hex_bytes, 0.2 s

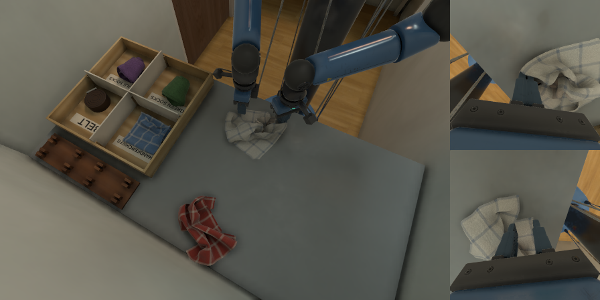R 34 683 443, 0 100 0, 23 0 97, 31. L 167 686 386, 0 100 0, -94 0 -35, 2. Base. Camera 731, -4 93 37, 100 4 0

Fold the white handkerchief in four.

7B67F782F800800800ABC8407B07E680080573BFFF800800800
